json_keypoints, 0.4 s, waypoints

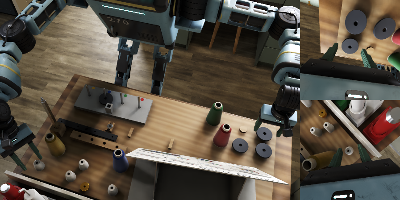R 739 -136 77, 25 43 -86, 86 -51 0, 48. L 365 624 56, 1 -1 -100, 2 -100 1, 72. Base. Camera 985 360 966, -56 -17 -81, -30 95 0
{"right": {"points": [708.7, -188.2, 180.3, 710.1, -118.8, 76.7, 768.4, -153.2, 76.6]}, "left": {"points": [364.5, 625.1, 176.0, 366.3, 577.9, 56.5, 364.3, 669.5, 55.4]}, "base": [0.0, 0.0, 0.000]}

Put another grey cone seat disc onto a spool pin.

{"right": {"points": [708.7, -188.2, 180.2, 710.1, -118.7, 76.7, 768.4, -153.3, 76.4]}, "left": {"points": [363.6, 625.0, 151.9, 365.4, 577.7, 32.5, 363.4, 669.4, 31.3]}, "base": [-0.1, 0.0, 0.000]}
